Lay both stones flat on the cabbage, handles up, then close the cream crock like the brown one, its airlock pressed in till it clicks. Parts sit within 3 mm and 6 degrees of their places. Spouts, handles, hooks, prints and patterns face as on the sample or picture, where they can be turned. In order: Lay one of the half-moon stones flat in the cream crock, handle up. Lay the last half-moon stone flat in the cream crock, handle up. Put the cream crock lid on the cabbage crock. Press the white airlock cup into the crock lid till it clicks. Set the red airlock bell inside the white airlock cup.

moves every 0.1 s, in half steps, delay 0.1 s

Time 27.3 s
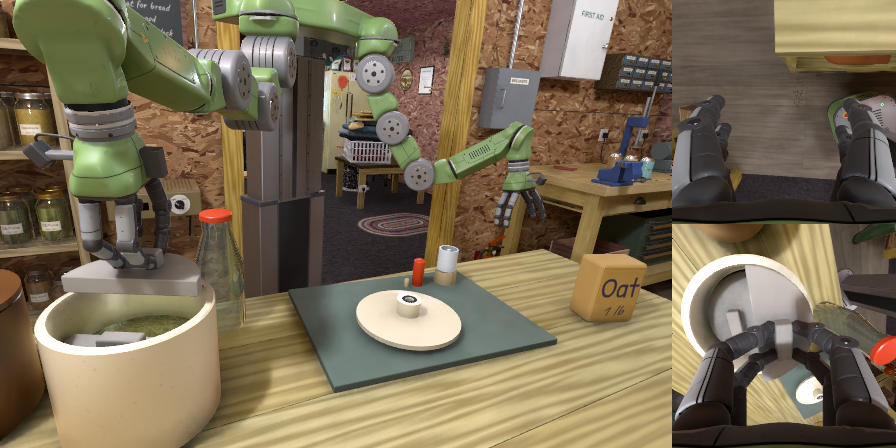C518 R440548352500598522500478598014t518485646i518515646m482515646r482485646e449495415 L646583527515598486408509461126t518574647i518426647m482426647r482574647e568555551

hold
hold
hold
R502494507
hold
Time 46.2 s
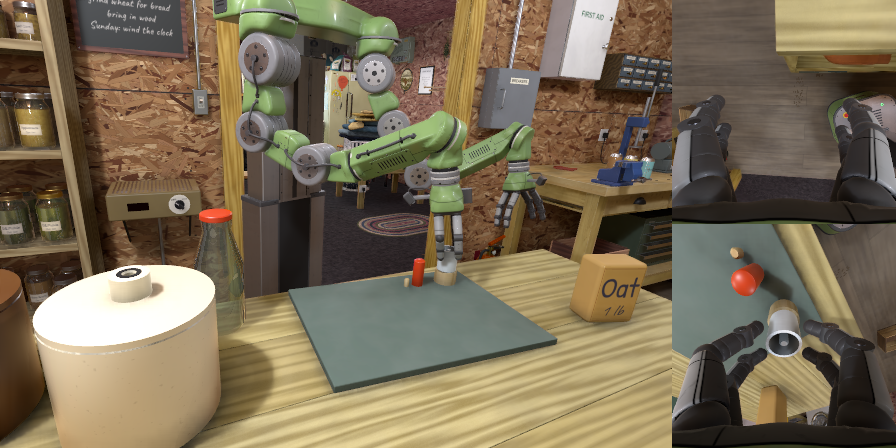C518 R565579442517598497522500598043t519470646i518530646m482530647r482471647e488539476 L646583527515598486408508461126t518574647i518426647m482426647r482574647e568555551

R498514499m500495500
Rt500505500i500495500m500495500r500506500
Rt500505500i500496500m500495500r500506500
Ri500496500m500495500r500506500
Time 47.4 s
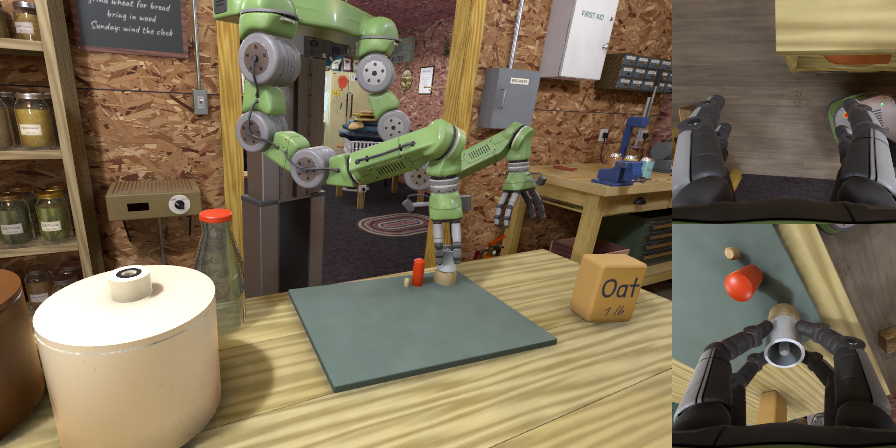C518 R565581441517598496522500598023t519481646i518520646m482518646r482483646e487541476 L646583527515598486408508461126t518574647i518426647m482426647r482574647e568555551

R497484501t499509497
R496466499t499507498i500490497m500491497r500512496
R490444491
R481428479500502500500
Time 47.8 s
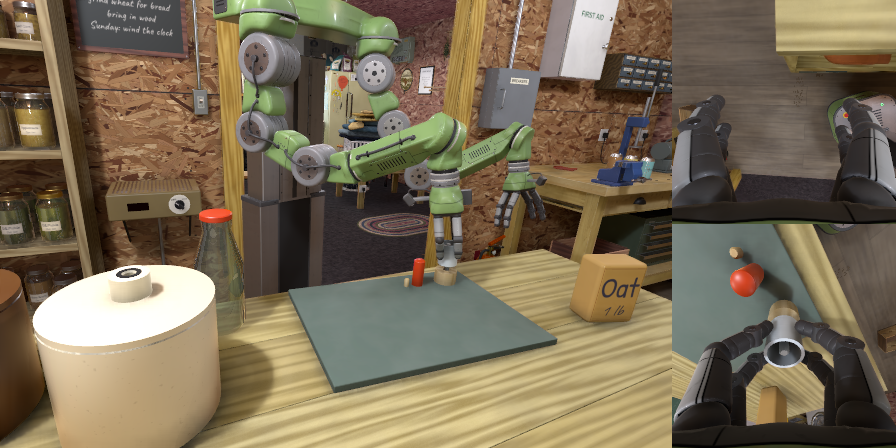C518 R565577441517598496522500598023t519481646i518520646m482518646r482483647e487539476 L646583527515598486408508461126t518574647i518426647m482426647r482574647e568555551

R462428456498506499500m500490497
R444436433498512499500t500508497i500488496m500488496r500513495
R432446423496518499500t500509496i500486495m500487495r500515494
R427454422497524497500t500511496i500484494m500485494r500517493
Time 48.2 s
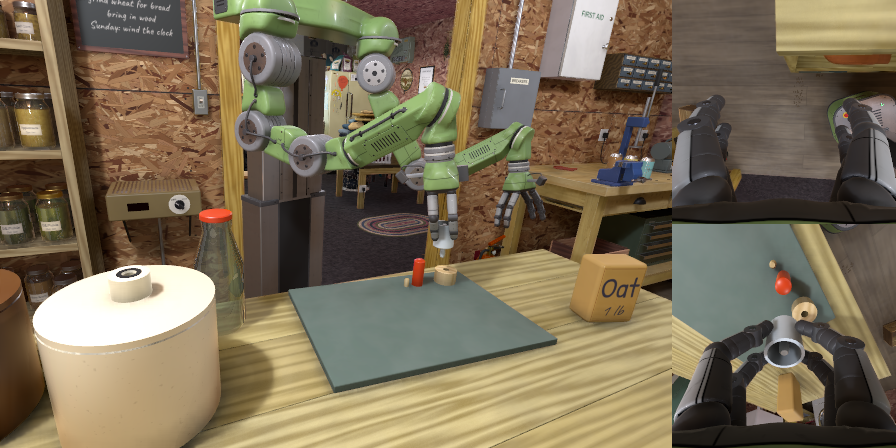C518 R557563431518598494527501596022t519482646i518520646m482518646r482483646e486533473 L646583528515598486408508461126t518574647i518426647m482426647r482574647e568555551

R422458424497530497500t499510496r500516494
R422460424494534498500
R421460426494534498500m500485495
R418462427495534496500
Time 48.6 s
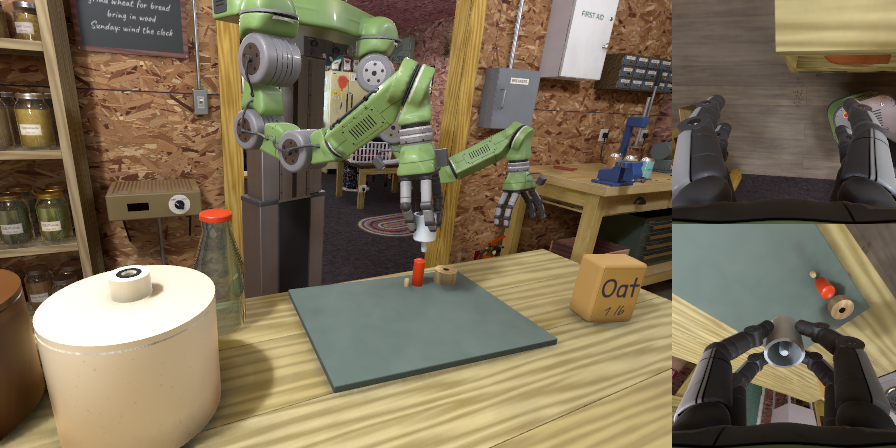C518 R542554415518597487547503588022t519482646i518520646m482518646r482483646e481530469 L646583527515598486408508461126t518574647i518426647m482426647r482574647e568555551

R416464429495534496500t499508497i500487495m500488496r500513495
R415464431494536498500t499509496i500485494m500486495r500515494e480482479
R415466431496534499500t499508497i500487495m500488496r500513495e481476479 Le500498500
R413466430496534499500t500507497i500489496m500489496r500512496
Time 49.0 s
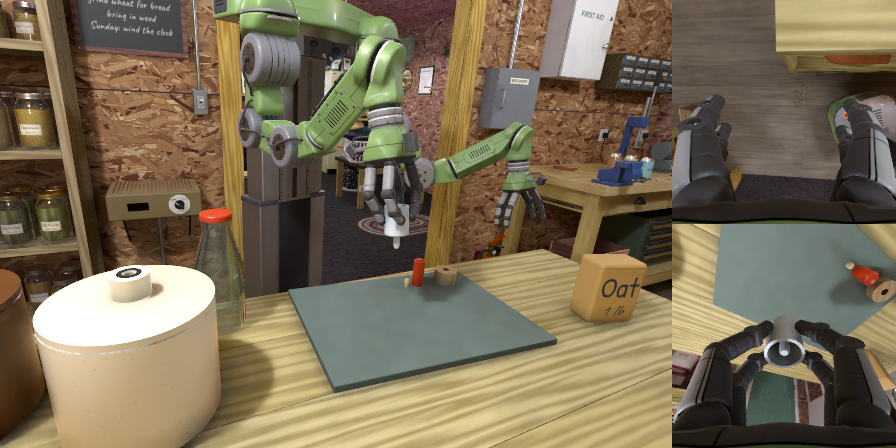C518 R525547399517597480568503573022t519482646i518520646m482518646r482483646e476527466 L646583527515598486408508461126t518574647i518426647m482426647r482574647e568555551

R412468434498534499500t500507498i500490497m500490497r500511497
R412466434498534499500i500488496r500512496
R412466436500534500500i500489496r500511496
R410468435500534500500
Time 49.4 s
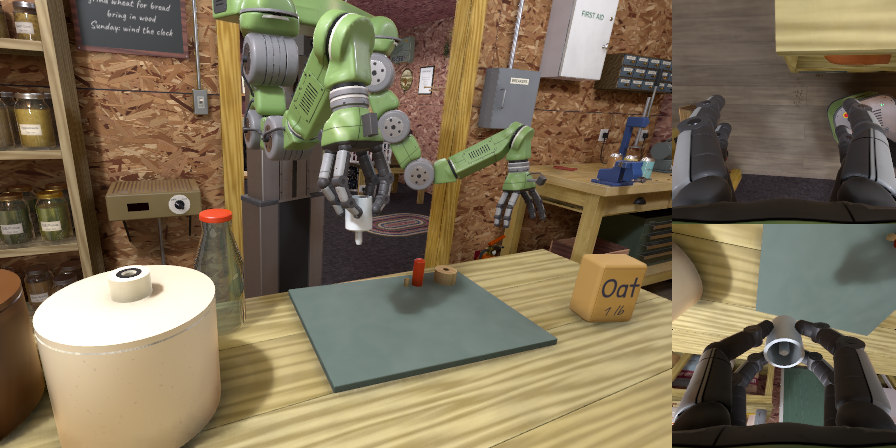C518 R507540385513596476583503555022t519482646i518520646m482518646r482483647e472523459 L646583527515598486408508461126t518574647i518426647m482426647r482574647e568555551

R409468437503534499500t499508497i500488496m500489496r500513495
R407470438504534499500r500512496
R407470438504536499500t499509497i500487496m500488496r500514495
R404474439504534501500t499507497i500488496m500489497r500512496
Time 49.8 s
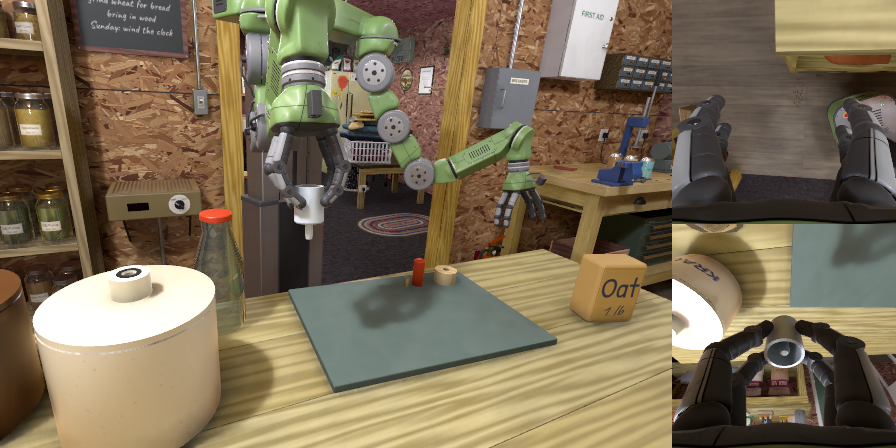C518 R488534371507597476594501533022t519482646i518520646m482518646r482483646e468516450 L646583527515598486408508461126t518574647i518426647m482426647r482574647e568555551

R403474441506534500500t499509497i500487495m500488496r500514495e472456449 Le501502498
R403476443506534500500t499510496i500485494m500486495r500515494e469444452 Le501502498
R404478446506532500500i500484494m500485494r500516494e467448452
R402482447504532499500e465458447
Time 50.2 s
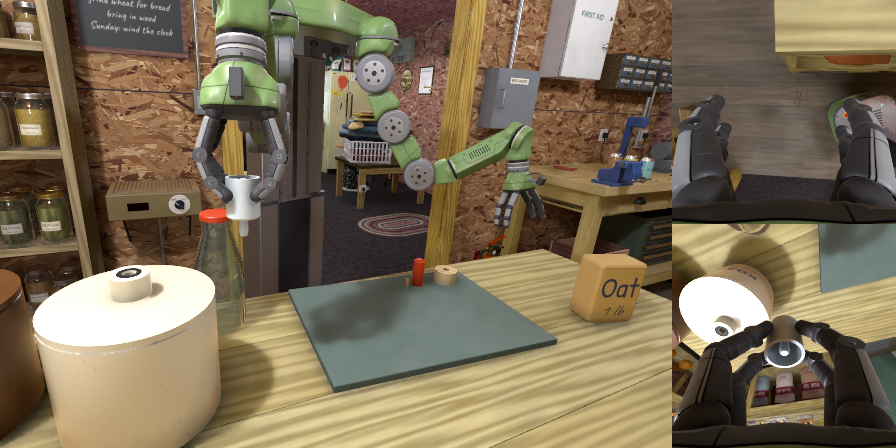C518 R468529358502598480600500509022t519482646i518520646m482518646r482483646e462506439 L646583527515598486408509461126t518574647i518426647m482426647r482574647e568555551

R398490450504526501500e460468447 Le500498500
R400500453504520501500m500486495e460478449
R412516461502514501500e462494460
R429530473500508500500
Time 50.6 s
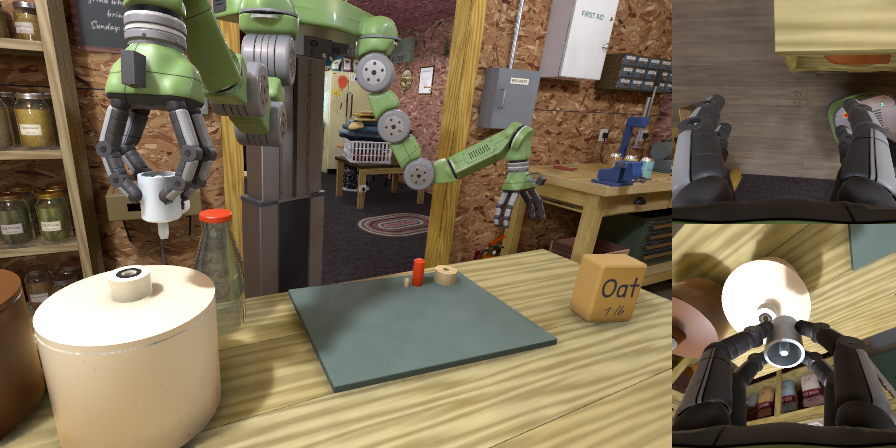C518 R448528347499599485600500491022t519482646i518520646m482518646r482483646e454498428 L646583527515598486408509461126t518574647i518426647m482426647r482574647e568555551

R458534486
R484528497
R499516504t500508497i500487496m500488496r500513495
Rt500507498i500490497m500491498r500511497
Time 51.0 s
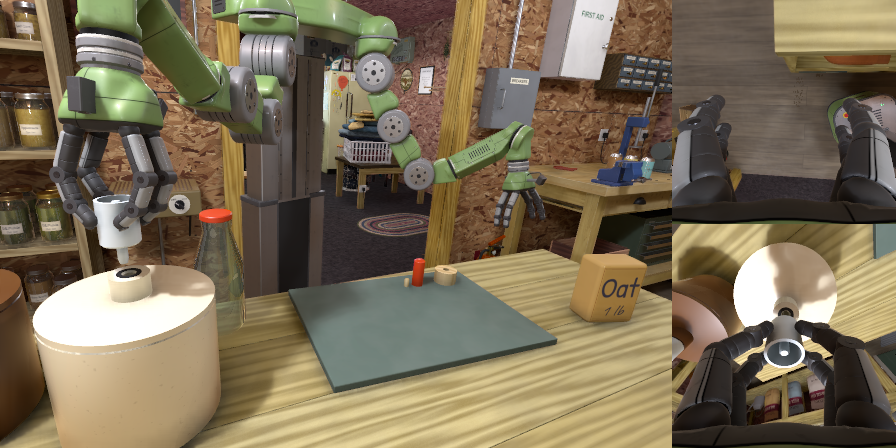C518 R440535344499599485599500489022t519482646i518520646m482518646r482483646e449501425 L645583527515598486408509461126t518574647i518426647m482426647r482574647e568555551

hold
Rm501490497
hold
hold
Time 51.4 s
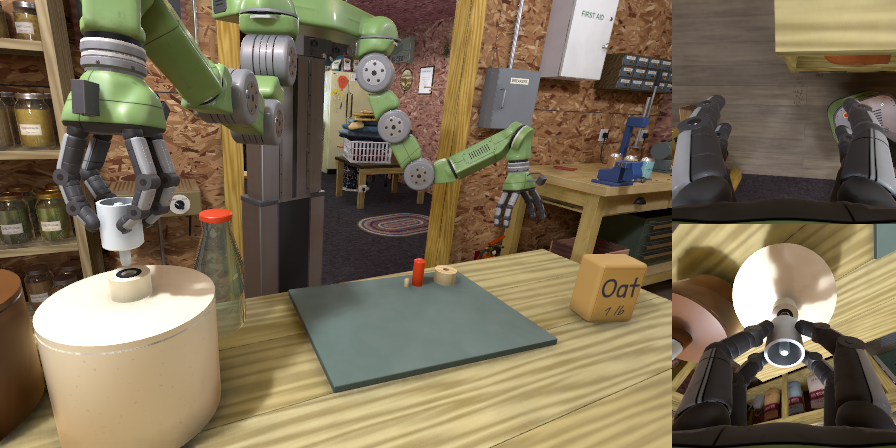C518 R440535344499599484599500489022t519482646i518520646m482518647r482483647e449502425 L646583527515598486408509461126t518574647i518426647m482426647r482574647e568555551

hold
R501498504
hold
hold
hold
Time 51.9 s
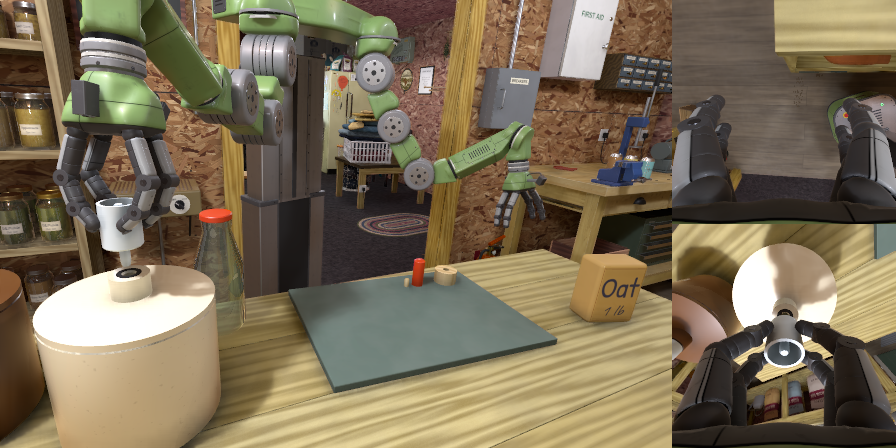C518 R440535345499599484599500489022t519482646i518520646m482518646r482483647e449502425 L646583527515598486408509461126t518574647i518426647m482426647r482574647e568555551

R501504503
R503510503502500501500
R501518503
R499522502
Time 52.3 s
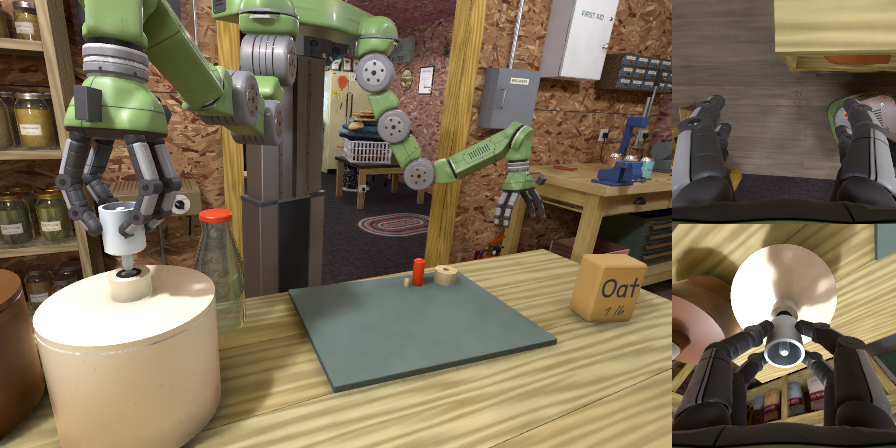C518 R441536345498599485599500489022t519482646i518520646m482518646r482483647e450503425 L646583527515598486408509461126t518574647i518426647m482426647r482574647e568555551

R499526504
R501524504
R499520504
R499512504
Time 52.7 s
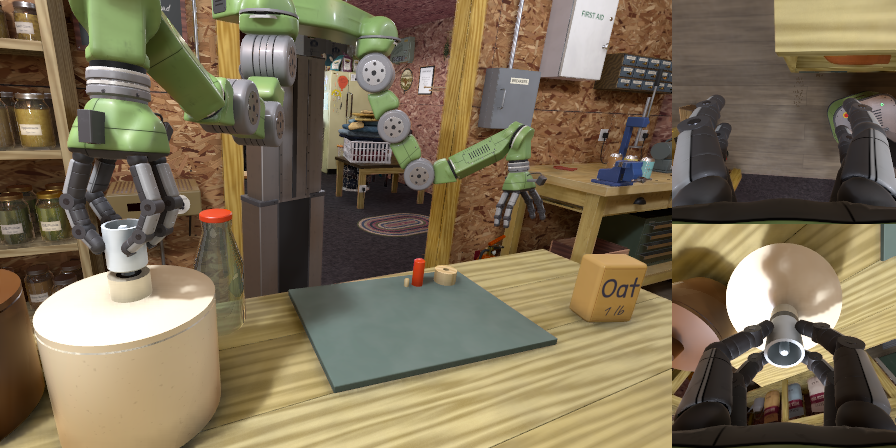C518 R441542345498599485599500489022t519482646i518520646m482518646r482483647e450506426 L646583527515598486408509461126t518574647i518426647m482426647r482574647e568555551

R499504502
hold
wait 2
Rt499512495i501481493m501482493r501519492
Rt499519491i501472487m501473487r501529486
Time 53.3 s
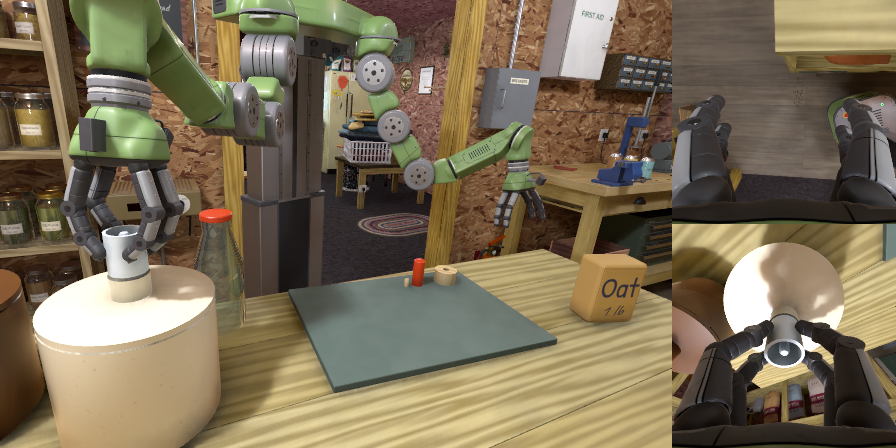C518 R441543344498599485599500489022t519482646i518520646m482518646r482483647e450507426 L646583527515598486408509461126t518574647i518426647m482426647r482574647e568555551

R499506504t499520491i501471486m501472486r501530485
R499512504i501471486m501472486r501529485
R499518504t499521490i501469485m501470485r501530484
R499524504t499523488i501466482m501467483r501534481
